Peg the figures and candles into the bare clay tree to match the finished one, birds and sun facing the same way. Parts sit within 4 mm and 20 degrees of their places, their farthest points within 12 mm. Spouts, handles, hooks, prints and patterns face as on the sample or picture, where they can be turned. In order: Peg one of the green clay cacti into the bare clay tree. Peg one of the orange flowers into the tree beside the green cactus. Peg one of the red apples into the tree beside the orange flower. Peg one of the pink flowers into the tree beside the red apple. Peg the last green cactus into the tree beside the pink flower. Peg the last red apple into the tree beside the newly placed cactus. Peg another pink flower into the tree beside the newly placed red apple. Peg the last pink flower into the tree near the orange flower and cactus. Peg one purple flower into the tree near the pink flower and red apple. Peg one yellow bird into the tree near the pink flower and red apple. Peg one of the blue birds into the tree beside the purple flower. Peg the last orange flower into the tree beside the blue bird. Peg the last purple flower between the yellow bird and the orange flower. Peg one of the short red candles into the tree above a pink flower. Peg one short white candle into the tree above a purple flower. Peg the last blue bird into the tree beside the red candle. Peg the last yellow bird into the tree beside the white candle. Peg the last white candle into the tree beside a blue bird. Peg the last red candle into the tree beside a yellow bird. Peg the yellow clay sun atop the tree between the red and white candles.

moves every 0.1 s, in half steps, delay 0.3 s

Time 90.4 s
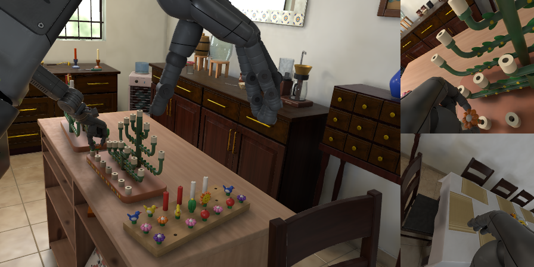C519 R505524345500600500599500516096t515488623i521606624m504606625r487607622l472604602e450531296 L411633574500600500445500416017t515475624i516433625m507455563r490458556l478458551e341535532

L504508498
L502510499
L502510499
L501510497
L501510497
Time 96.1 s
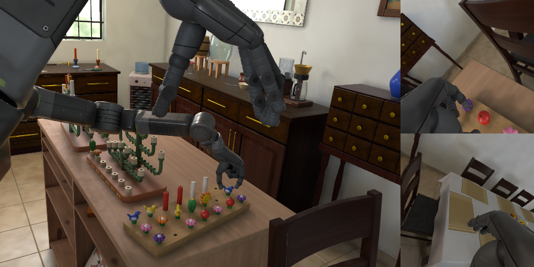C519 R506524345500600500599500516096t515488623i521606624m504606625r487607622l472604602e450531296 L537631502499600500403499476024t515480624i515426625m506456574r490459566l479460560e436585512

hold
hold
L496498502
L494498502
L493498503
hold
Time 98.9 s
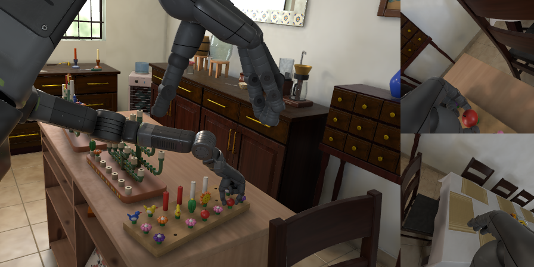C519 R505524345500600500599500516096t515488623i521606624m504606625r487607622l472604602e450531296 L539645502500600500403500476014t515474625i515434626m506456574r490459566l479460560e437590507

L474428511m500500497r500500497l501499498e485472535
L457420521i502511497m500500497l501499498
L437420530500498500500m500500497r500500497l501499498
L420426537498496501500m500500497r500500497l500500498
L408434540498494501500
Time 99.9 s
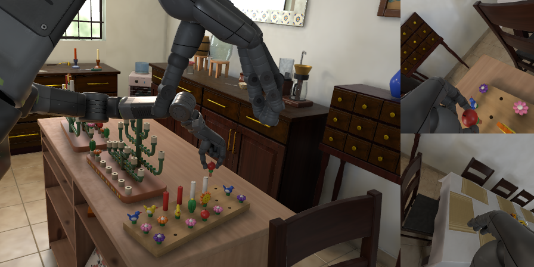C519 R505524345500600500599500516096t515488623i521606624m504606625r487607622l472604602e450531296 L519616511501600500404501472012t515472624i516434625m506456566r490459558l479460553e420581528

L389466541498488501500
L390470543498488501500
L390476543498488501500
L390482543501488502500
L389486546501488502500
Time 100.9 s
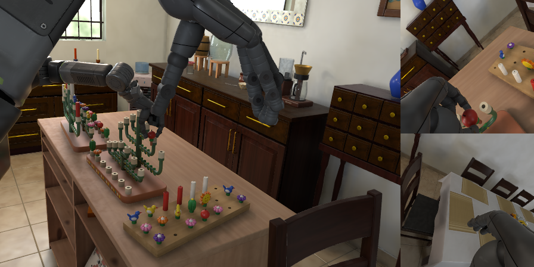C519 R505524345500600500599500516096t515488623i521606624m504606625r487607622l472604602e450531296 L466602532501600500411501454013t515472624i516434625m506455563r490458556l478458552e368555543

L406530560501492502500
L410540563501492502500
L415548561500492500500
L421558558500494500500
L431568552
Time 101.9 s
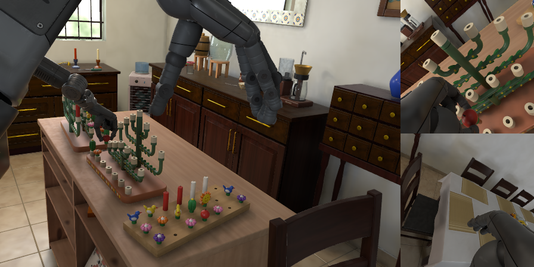C519 R505524345500600500599500516096t515488623i521606624m504606625r487607622l472604602e450531296 L423621560500600500418500443013t515472624i516434625m506455563r490458556l478458552e339531529

L502514499
hold
L501498497
L501498497
hold
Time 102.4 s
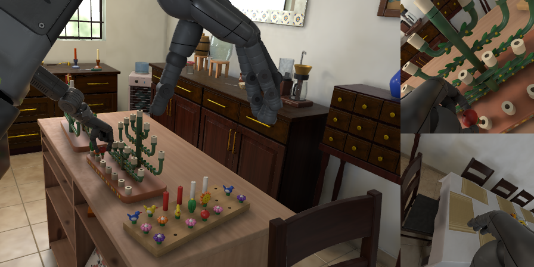C519 R505524345500600500599500516096t515488623i521606624m504606625r487607622l472604602e450531296 L419632562500600500418500443013t515472624i516434625m506455563r490458556l478458552e340536532

L502500499
L506504498503500501500
L506508498
L503510497
L499510498t503489497i501511497r500499499l500500499
L501510497
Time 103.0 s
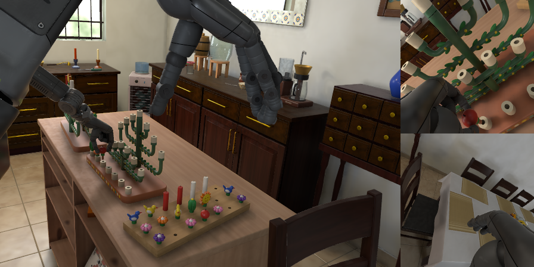C519 R505524345500600500599500516096t515488623i521606624m504606625r487607622l472604602e450531296 L420633562500600501418500443013t515472624i516434625m506455563r490458556l478458552e340537532

L502510499
L502510499
L502510499
L502510499t500489497
L502510499
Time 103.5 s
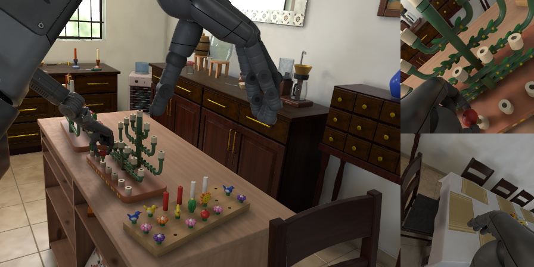C519 R505524345500600500599500516096t515488623i521606624m504606625r487607622l472604602e450531296 L420636562500600501418500443013t516472624i515434625m506455563r490457555l478458551e340539533

L500510500
hold
hold
L501500497
hold
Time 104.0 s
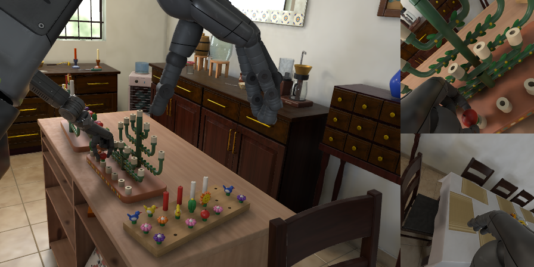C519 R505524345500600500599500516096t515488623i521606624m504606625r487607622l472604602e450531296 L420639562500600501418500443013t516472624i515434625m506455563r490457555l478458551e341541534

hold
L502498499t500493498i501507498
Lt500498500i500502500
Lt500501500i500499500
Lt500501500i500498500
L501498497t500502500i500498500
L501494497t500502500i500498500
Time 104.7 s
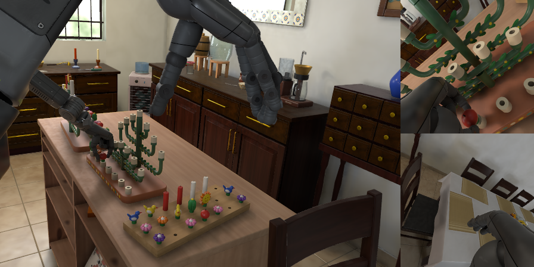C519 R505524345500600500599500516096t515488623i521606624m504606625r487607622l472604602e450531296 L420639562500600501418500443014t515473624i515434625m506455563r490457555l478458551e341542534

L501480497t500504500i500497500
L500464500t500503500i500496500m500501504r500501504l500501503
L498446496m500501506
L499434487t500502500i500498500m500500506r500502507l501502506e482460479
L503422472t500504500i500496500m500500506r500501504l501501504e478458475
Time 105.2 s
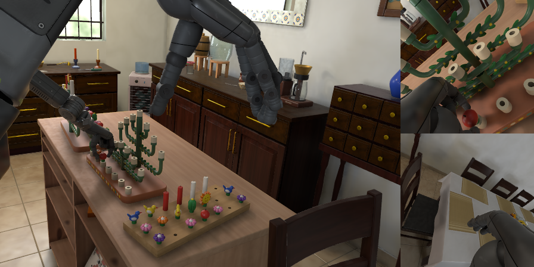C519 R505524345500600500599500516096t515488623i521606624m504606625r487607622l472604602e450531296 L420638562500600501418500443018t515476624i515431625m506455563r490457555l478458551e340541533

L512418458498500501500m500500505l500500503e478460475
L527426447498502501500m500501504r500500502l500500502
L546436439m500500503
L567452434497504499500r500500502
L584464433497506499500r500500502l501500501
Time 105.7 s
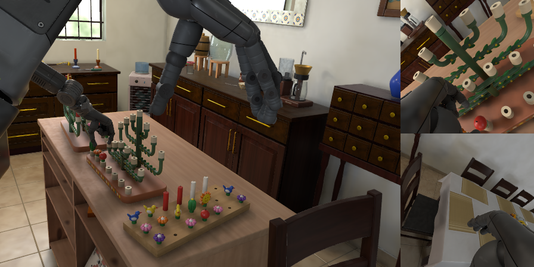C519 R505524345500600500599500516096t515488623i521606624m504606625r487607622l472604602e450531296 L420622558500600501418500443025t515481624i515425625m506456571r490459562l478460557e336531528

L596476435499508498500
L600484435500508500500
L603490436500508500500r500500501l500501501
L602494439500510500500
L603498440499512498500
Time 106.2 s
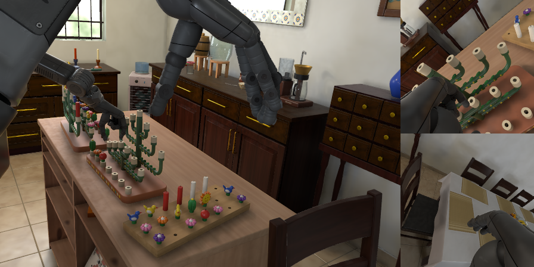C519 R505524345500600500599500516096t515488623i521606624m504606625r487607622l472604602e450531296 L436611542500600500416500446027t515482624i515424625m506456574r490459565l479460559e342534532

L603500440499512498500
L603502440499512498500
L603502440500514500500
L598504445500514500500
L594510446500514500500
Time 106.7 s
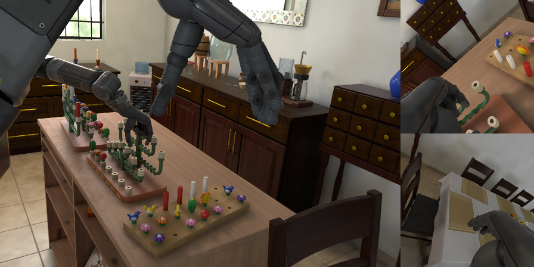C519 R505524345500600500599500516096t515488623i521606624m504606625r487607622l472604602e450531296 L461610528500600499411500454027t515482624i515424625m506456574r490459566l479461560e365552543

L594518446502512499500e604554479
L597526447502512499500
L599530446502514499500
L597534447502514499500
L597536447501512497500
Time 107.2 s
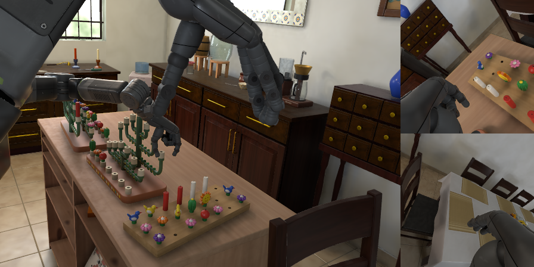C519 R505524345500600500599500516096t515488623i521606624m504606625r487607622l472604602e450531296 L485612514500600499407499464027t515482624i515424625m506456574r490459566l479461560e392571541

L595538448501508497500
L592540451499506498500
L585540455500504500500
L573538462
L558536468501502497500
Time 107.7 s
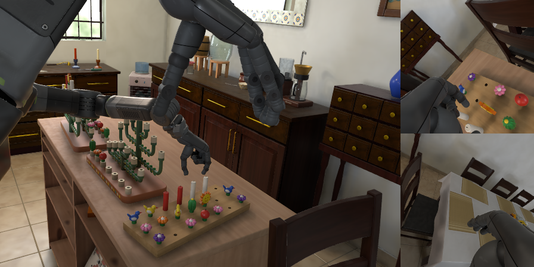C519 R505524345500600500599500516096t515488623i521606624m504606625r487607622l472604602e450531296 L510621501499600500403499474027t515482624i515424625m506456574r490459566l479461560e416581530

L538532482
L519526489
L506514498
hold
hold
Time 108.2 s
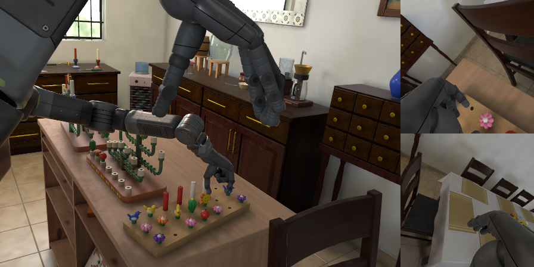C519 R506524345500600500599500516096t515488623i521606624m504606625r487607622l472604602e450531296 L527630492499600500403499477027t515482624i515424625m506456574r490459566l479461560e430586517

L498498501
hold
L498504501
L498516501e502498499
L497528499500498500500e500504496
L498532501
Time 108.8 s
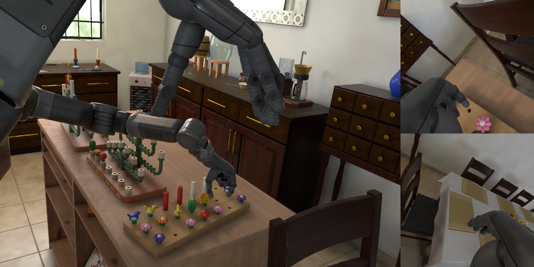C519 R505524345500600500599500516096t515488623i521606624m504606625r487607622l472604602e450531296 L528633492500600500403500476027t515482624i515424625m506456574r490459566l479461560e431587516

L497536499
L498536501
L497534499
L498526501
L498514501t500496500i500505500
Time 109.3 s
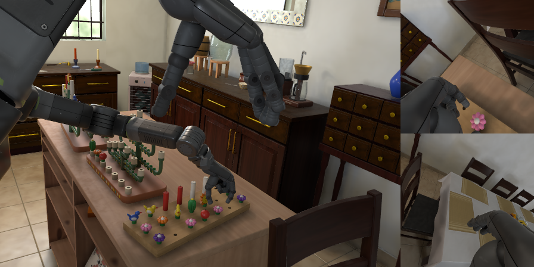C519 R505524345500600500599500516096t515488623i521606624m504606625r487607622l472604602e450531296 L528639492500600500403500476027t515482624i515424625m506456574r490459566l479461560e431588515

L498506501
Lt500496500i500505500
Lt500497500i500505500
Lt500497500i500505500
Lt500497500i500506500
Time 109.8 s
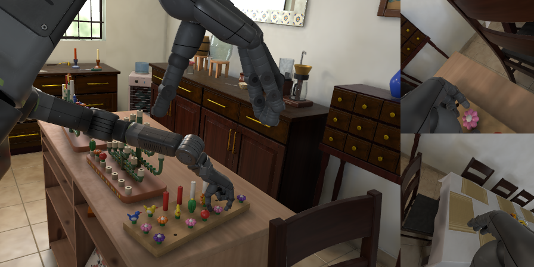C519 R505524345500600500599500516096t515488623i521606624m504606625r487607622l472604602e450531296 L528645492500600500403500476022t515479624i515427626m506456574r490459566l479461560e430591514

L498490501t500501500i500501500
L498476501t500496500i500505499m500500499r500500499l500499499
L496458502t501492498i501509497m500500497r500500497l501499498
L494446502t501488498i501511497l501500497
L481436511m500500497r500500497l501500497
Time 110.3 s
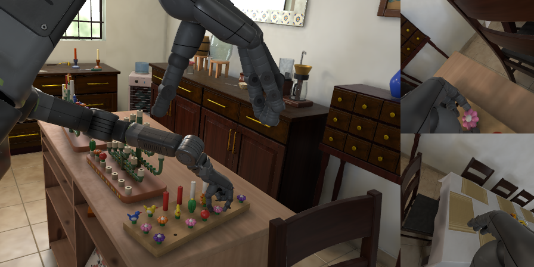C519 R505524345500600500599500516096t515488623i521606624m504606625r487607622l472604602e450531296 L528645492500600500403500476018t515477624i515432626m506456574r490459566l479461560e430591514

L462428518t501487497i502511497m500500497r500500497
L441422530m500500497l500500498
L424424537m500500497r500500497l500500498e444464561
L411432545500498500500e430462565
L401440549t501489497m500500497r500500497l500499498
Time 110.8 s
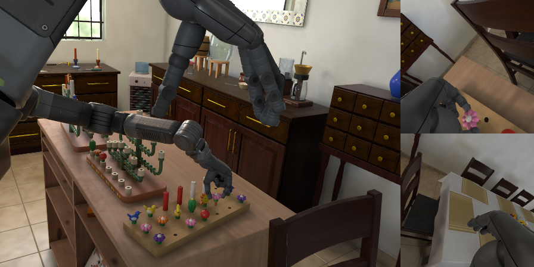C519 R505524345500600500599500516096t515488623i521606624m504606625r487607622l472604602e450531296 L525632493500600500403500476016t515476624i515434625m507456570r490460562l479461556e428586519

L397454549499496503500
L394464552499496503500m500500497r499499498l500499498
L394472552499496503500
L392476553498496501500m500499497r500499498l500499498
L390478554498496501500
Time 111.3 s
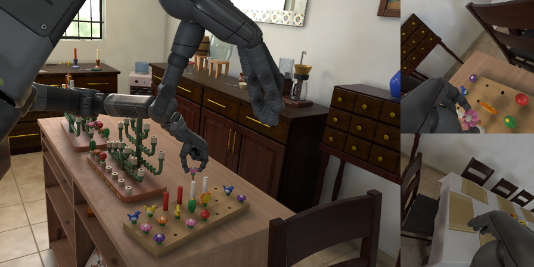C519 R505524345500600500599500516096t515488623i521606624m504606625r487607622l472604602e450531296 L504617504501600500403501474016t515476624i516433625m507456566r491460558l479460553e410578534

L390480552500496500500
L390480554501496502500t501488498r499498499l500499500
L390484552
L394490552498496501500
L393498550e383406472
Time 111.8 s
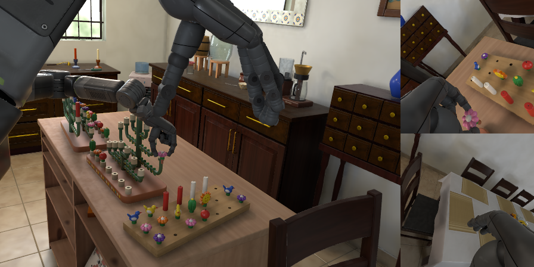C519 R505524345500600500599500516096t515488623i521606624m504606625r487607622l472604602e450531296 L478611517501600500404501471017t515476624i516434625m507455563r490459556l478459551e382566543

L392504553500496500500
L393510555
L399520559501498502500
L408532564
L425546563499498503500
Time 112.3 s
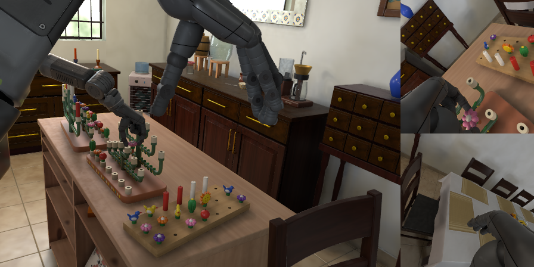C519 R505524345500600500599500516096t515488623i521606624m504606625r487607622l472604602e450531296 L451610530501600500405500468017t515476624i516433625m507455563r490457556l478458551e353543539

L446558561
L467568549
L483572536
L493564520
L499546509
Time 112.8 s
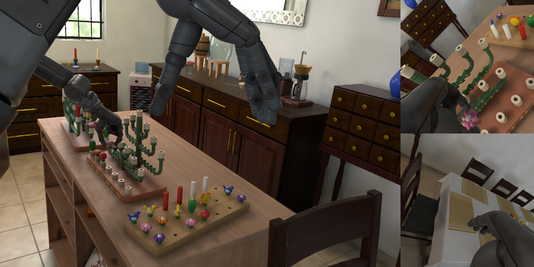C519 R505524345500600500599500516096t515488623i521606624m504606625r487607622l472604602e450531296 L430619545500600500406500466017t515476624i516433625m507455563r490457556l478458551e341530531

L502526504
L502510499
hold
L501498497
hold
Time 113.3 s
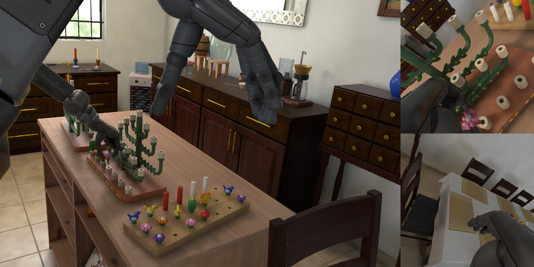C519 R505524345500600500599500516096t515488623i521606624m504606625r487607622l472604602e450531296 L428633550499600499406499466017t515476624i516433625m507455563r490457556l478458551e344536534

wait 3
L504498498
hold
L504498498
hold
hold
L502500499
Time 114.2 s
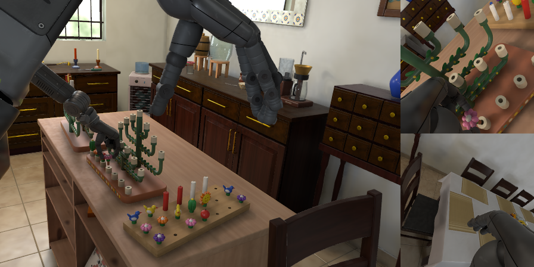C519 R505524345500600500599500516096t515488623i521606624m504606625r487607622l472604602e450531296 L428633550499600500406499466017t515476624i516433625m507455563r490457556l478458551e344537534

L504504498
L504508500
L503510501
L500512500
L500510500
L501510497
